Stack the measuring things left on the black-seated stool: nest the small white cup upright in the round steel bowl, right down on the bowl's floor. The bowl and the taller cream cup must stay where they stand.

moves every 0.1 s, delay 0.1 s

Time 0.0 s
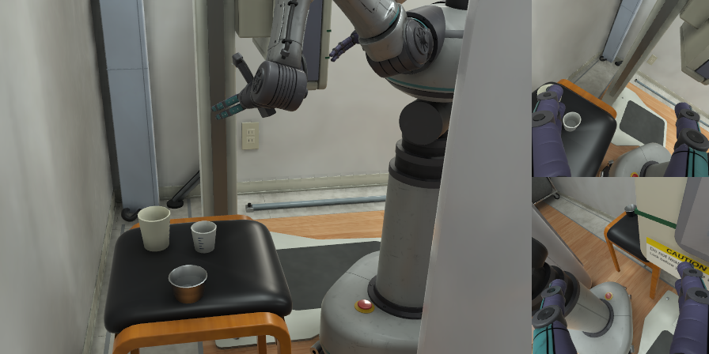C526 R552575574458550424417512554083t500450596i508549597m492549597e617526618 L491571474466538586582467547083t500550596i508451597m492451597e519512469

hold
L499505502499498500500t500496500i500504500m500504500
L498514505496495501500t500495500i500505500m500505500
L496524508494492502500t500495500i500505500m500505500e490507506
L494532511492489503500t500494501i500504501m500504501e484512510
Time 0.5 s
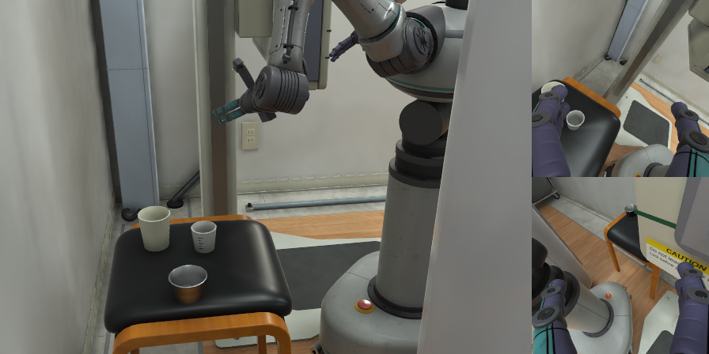C526 R552575574458550424417512554083t500450596i508549597m492549597e617527618 L490577476460542582579471553078t500545596i508455597m492455597e517513470

L493538513490487502500t500480502i500515502m500515502e485513507
L494540514489486502500t500499500i500501500m500501500e489514500
L494541514489485503500t500490501i500509501m500509501e489517496
L493542514489485503500t500510498i500493498m500493498e489521491
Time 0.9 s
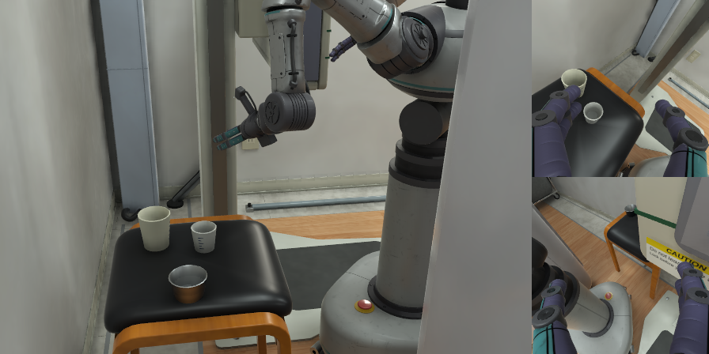C526 R552575574458550424417512554083t500450596i508549597m492549597e617527618 L487594481443551565568483572063t500537598i508462598m492462598e511519471

L492542513489485503500e490526486
L492542513489486503500
L492542512489486503500
L491542512489486503500
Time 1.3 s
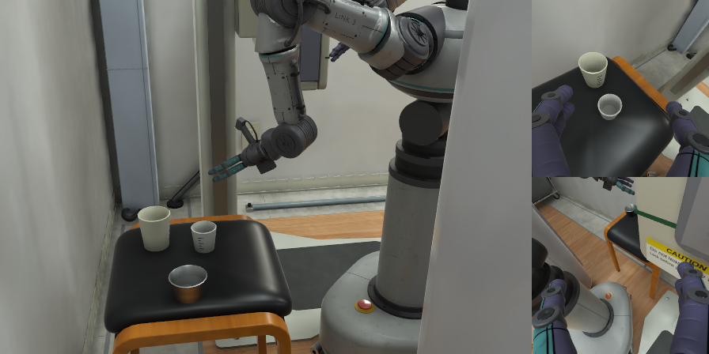C526 R552575574458550424417512554083t500450596i508549597m492549597e617527618 L484612487430557543551498586075t500544596i508457597m492457597e507533466

L491540510490487503500
L492536508492489502500
L493530505495493501500
L495523504
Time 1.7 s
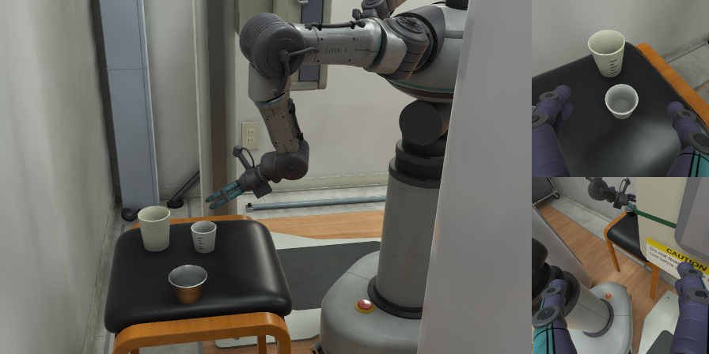C526 R552575574458550424417512554083t500450596i508549597m492549597e617527618 L480628490423559525537510592076t500544596i508457597m492457597e503550466

L497514503
L499506501
hold
hold
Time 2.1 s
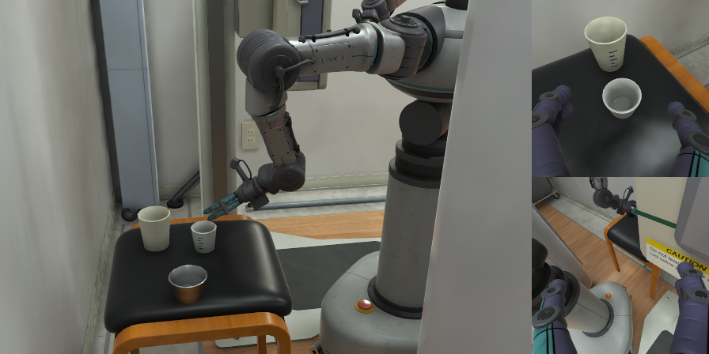C526 R552575574458550424417512554083t500450596i508549597m492549597e617527618 L479632490423559524537510592076t500544596i508457597m492457597e502553467

hold
L499501501t500499500i500501500m500501500
L496507502t500495500i500504500m500504500
L493514503t500494500i500506500m500506500
L489520504
L485523505t500499500i500502500m500502500
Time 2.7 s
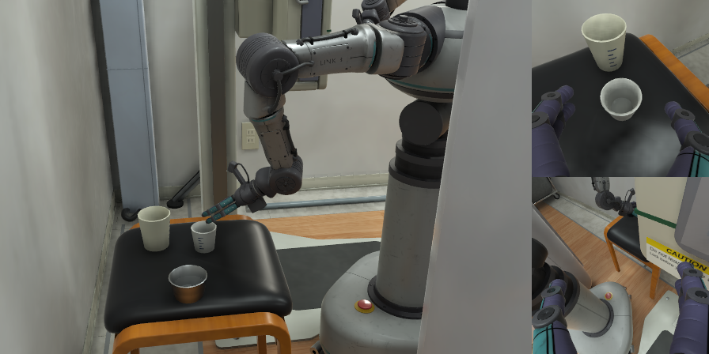C526 R552575574458550424417512554083t500450596i508549597m492549597e617527618 L477636491423559524537510592067t500540596i508461597m492461597e501558471

L486521504t500491501i500508501m500508501
L488516504t500502500i500501500m500501500
L492510503t500501500i500502500m500502500
L495506502t500503499i500497500m500497500
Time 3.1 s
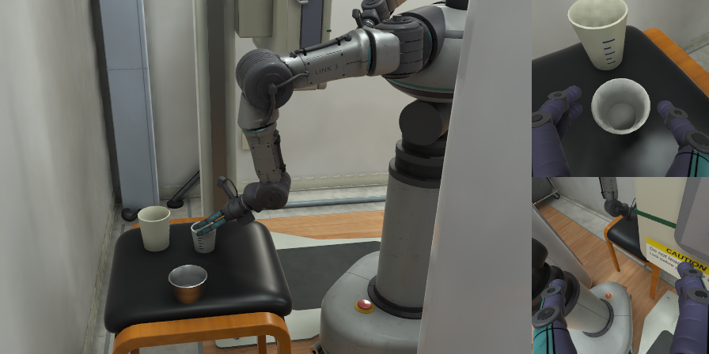C526 R552575574458550424417512554083t500450596i508549597m492549597e617527618 L471644493423559525537510592059t500536597i508465597m492465597e501564476

L497503500
L499501500
hold
hold
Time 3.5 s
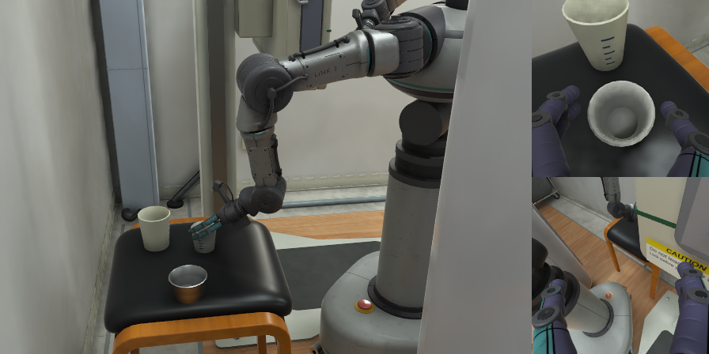C526 R552575574458550424417512554083t500450596i508549597m492549597e617527618 L471645494423559524537510592064t500538596i508463597m492463597e501565476

Lt500496500i500501500m500501500
Lt500493500i500504500m500504500
Li500508500m500508500
Lt500493500i500511500m500511500
Lt500499501i500500499m500500499
Lt500497500i500502500m500502500
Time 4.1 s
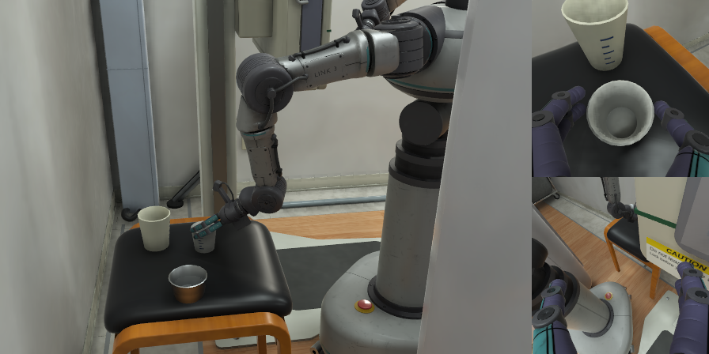C526 R552575574458550424417512554083t500450596i508549597m492549597e617527618 L471645494423559524537510592049t500531596i508471597m492470597e501565476

L500498499t500495500i500502500m500503500
L500492498t500494499i500505500m500505500
L500486495500499501500t500494500i500505500m500506500
L499480487500497501500t500493499i500506499m500508499
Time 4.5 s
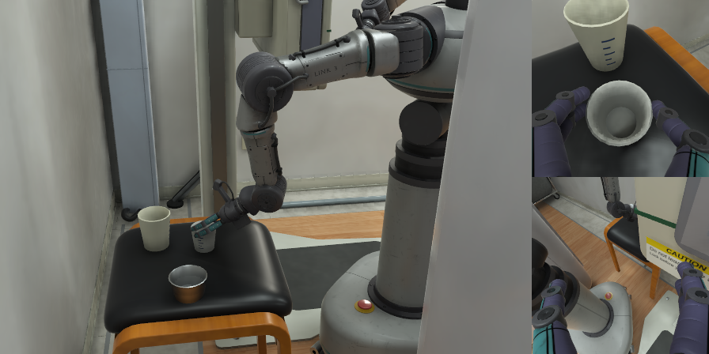C526 R552575574458550424417512554083t500450596i508549597m492549597e617527618 L471643493423559524537510592046t500528596i508473597m492470597e501562474

L498478477500494500500m500509499
L497480465500490500500t500493499i500504499m500510499
L496483456500486500500i500503500m500511499e512483468
L496487452500484500500e514488468
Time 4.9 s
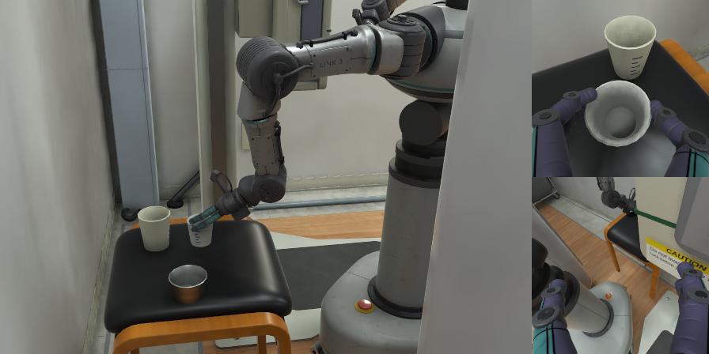C526 R552575574458550424417512554083t500450596i508549597m492549597e617527618 L469635481420558515526511596042t500527596i508478596m492470597e504554463

L497491452500484500500
L497494456500486500500m500510499
L497497463500488500500m500509499
L497500472500491500500t500496500i500499500m500508500
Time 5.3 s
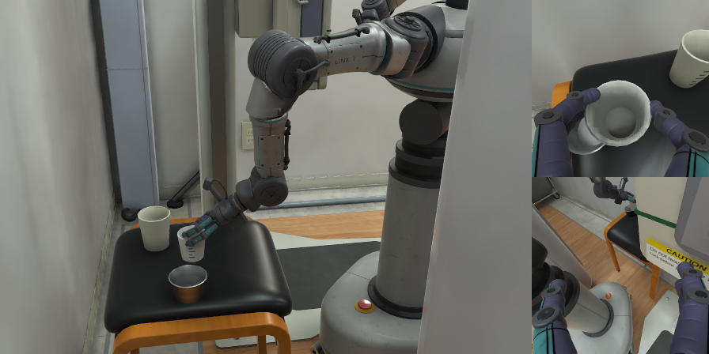C526 R552575574458550424417512554083t500450596i508549597m492549597e617526619 L468631462419558498505510599041t500527596i508479596m492470597e509551455

L498503481500494500500i500498500
L499502490500497500500t500497500m500507500
Lt500495499m500509499
Lt500493499i500501500m500510499
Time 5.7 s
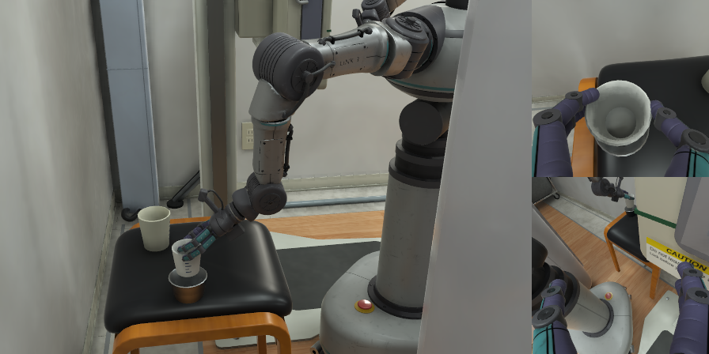C526 R552575574458550424417512554083t500450596i508549597m492549597e617526618 L467632454419558492497510599042t500528596i508478596m492470597e510552454

L500500500
Lt500492499i500502500m500511499
L500501500
L500506502t500494499m500509499
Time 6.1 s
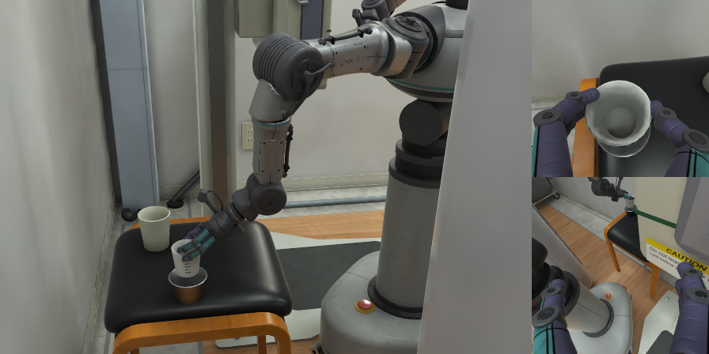C526 R552575574458550424417512554083t500450596i508549597m492549597e617526618 L467632454419558492497510599041t500527596i508479596m492470597e510552454

L500511502t500495500i500499500
L499517500t500496500i500498500m500507499
L499520500t500497500i500497500
L500519500m500507500
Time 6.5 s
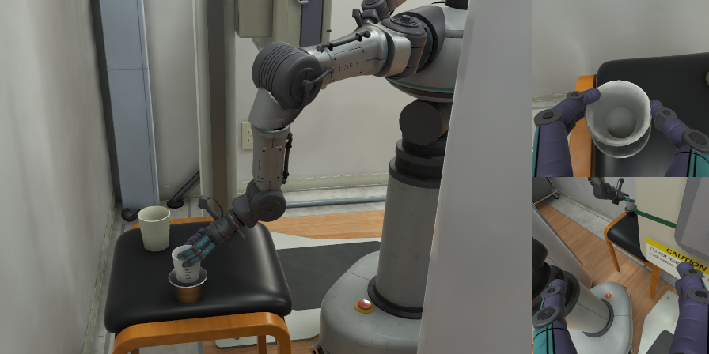C526 R552575574458550424417512554083t500450596i508549597m492549597e617526618 L467638455419558492497510599042t500528596i508478596m492470597e508559456

L501515500t500493499i500501500m500510499
L501511500t500492499i500502500
L501507500
Li500502500m500511499
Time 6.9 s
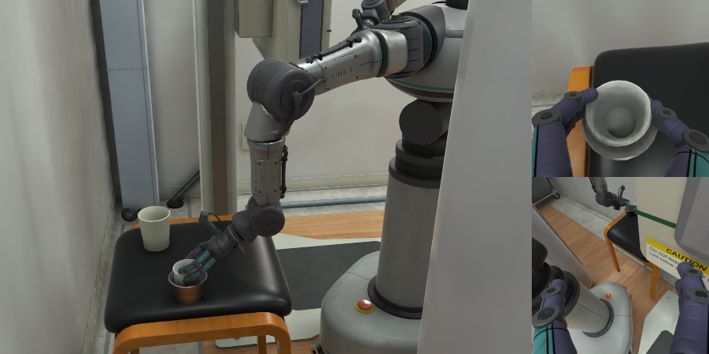C526 R552575574458550424417512554083t500450596i508549597m492549597e617526618 L467644455419558492497510599041t500527596i508478596m492470597e507564460

Lt500494500m500509500
Lt500495500i500499500m500508500
L500500500t500497500i500498500m500507500
Li500497500
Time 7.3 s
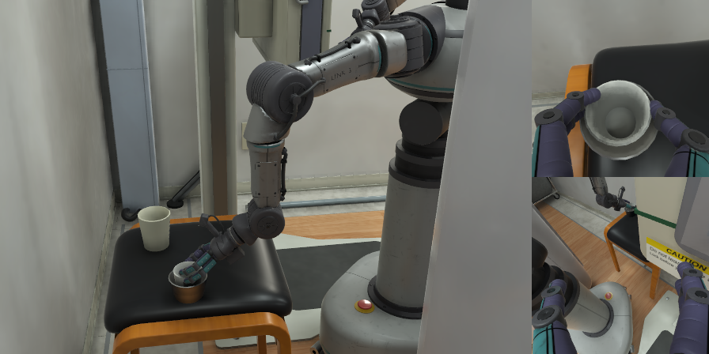C526 R552575574458550424417512554083t500450596i508549597m492549597e617526618 L467644455419558492497510599041t500527596i508479596m492470597e507564460

Lt500498500i500498500m500505500
Lt500499500i500501500m500502500
L500501500t500499500m500499500
Lt500501500i500501500
Li500499500m500499500
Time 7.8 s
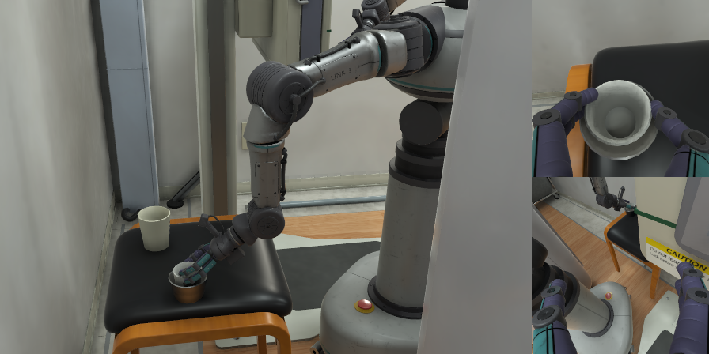C526 R552575574458550424417512554083t500450596i508549597m492549597e617526618 L467645455419558492497510599043t500528596i508478596m492469597e507564460

Lt500502500m500499500
L500498500t500503500i500496500m500497500
L500493500t500506500i500491500m500493500e504493491
L500486500t500509500i500486500m500490500e506487486
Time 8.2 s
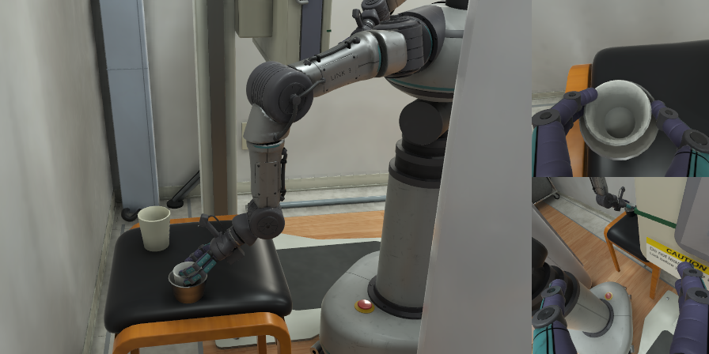C526 R552575574458550424417512554083t500450596i508549597m492549597e617526618 L467643455419558492497510599049t500531596i508475596m492466597e507563459

L502481500t500511500i500484500m500489500e508483483
L504478500t500512500i500485500m500488500e514482476
L506477501t500512500i500486500e515482477
Re499498500 L509477503t500509500i500490500e506478491
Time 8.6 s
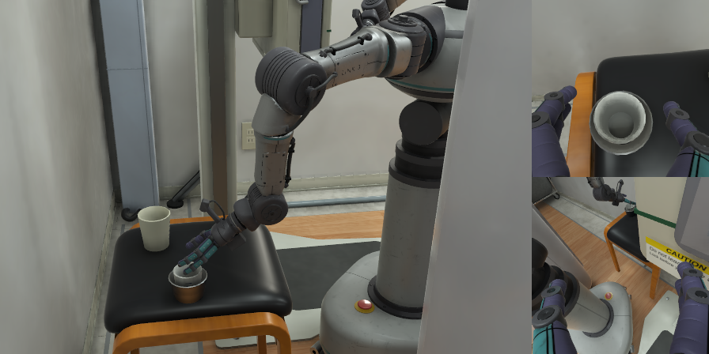C526 R552575574458550424417512554083t500450596i508549597m492549597e617526619 L469635455419558492497510599079t500544596i508457597m492452597e513555450

L512475503i500494500
L513473501
L515474500
L516478500
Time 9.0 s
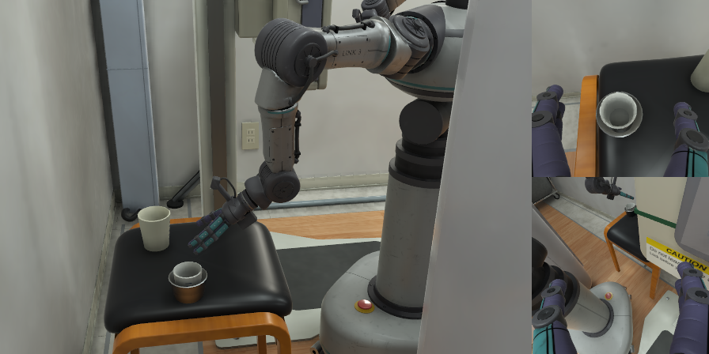C526 R552575574458550424417512554083t500450596i508549597m492549597e617526618 L474624456419558492497510599083t500550596i508451597m492450597e510544455

L511486500
hold
hold
hold
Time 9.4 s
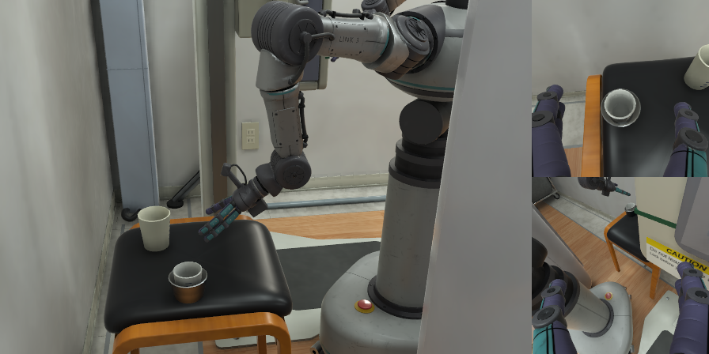C526 R552575574458550424417512554083t500450596i508549597m492549597e617526618 L477621456419558492497510599083t500550596i508451597m492450597e509540457

hold
hold
hold
hold
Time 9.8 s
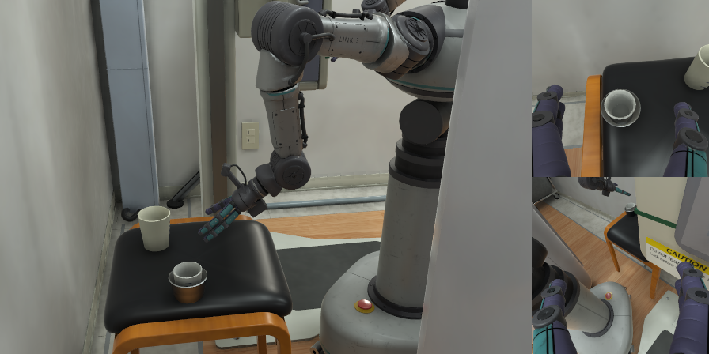C526 R552575574458550424417512554083t500450596i508549597m492549597e617526618 L477621456419558492497510599083t500550596i508451597m492450597e509540457

hold
hold
hold
hold
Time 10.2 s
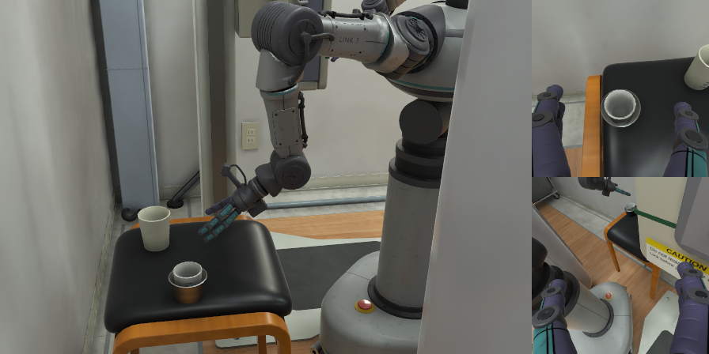C526 R552575574458550424417512554083t500450596i508549597m492549597e617526618 L477621456419558492497510599083t500550596i508451597m492450597e509540457

done
